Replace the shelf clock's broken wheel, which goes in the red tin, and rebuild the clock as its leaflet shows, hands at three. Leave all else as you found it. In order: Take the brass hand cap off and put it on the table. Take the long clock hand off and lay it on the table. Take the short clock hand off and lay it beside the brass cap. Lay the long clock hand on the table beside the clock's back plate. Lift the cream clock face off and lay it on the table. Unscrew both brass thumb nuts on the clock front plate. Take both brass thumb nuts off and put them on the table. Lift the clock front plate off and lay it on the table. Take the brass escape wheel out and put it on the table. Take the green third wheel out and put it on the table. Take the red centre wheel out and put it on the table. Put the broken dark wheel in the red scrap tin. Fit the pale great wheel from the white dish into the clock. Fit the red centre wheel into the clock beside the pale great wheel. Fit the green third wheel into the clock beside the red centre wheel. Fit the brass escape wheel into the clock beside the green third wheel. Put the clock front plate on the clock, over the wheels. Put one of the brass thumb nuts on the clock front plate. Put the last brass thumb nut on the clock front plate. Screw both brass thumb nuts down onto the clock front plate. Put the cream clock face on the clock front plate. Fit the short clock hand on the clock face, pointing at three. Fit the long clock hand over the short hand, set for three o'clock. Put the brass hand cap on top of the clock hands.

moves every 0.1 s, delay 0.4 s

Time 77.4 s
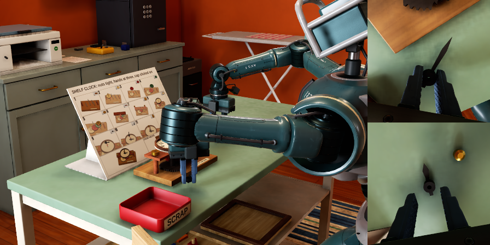C517 R532638669500600500580500439032e605569673 L503643568500600500599500515017e498576494

hold
hold
L500500500
hold
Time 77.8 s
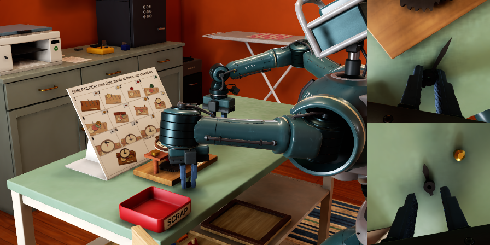C517 R532638669500600500580500439032e605569673 L503648568500600500599500515017e498579495

L500500500500500500516
hold
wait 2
L500498500
L500488500
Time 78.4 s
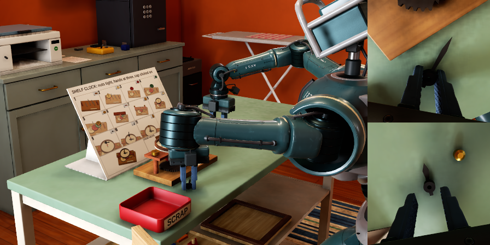C517 R532638669500600500580500439032e605569673 L503648568500600500599500515029e498579495

L499477501500499500500
L497470504500493500500
L494467507500487500500e502483505
L490467513500484500500e503481511
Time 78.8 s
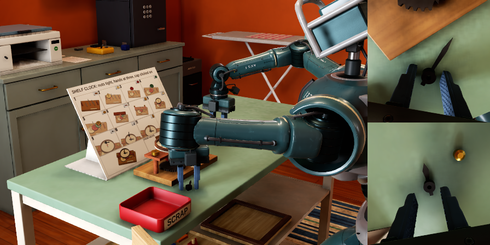C517 R532638669500600500580500439032e605569673 L503646568500600500599500515033e498578495

L486469520500483500484
L483473524500483500500
L481475526500483500500
L480479527500483500500
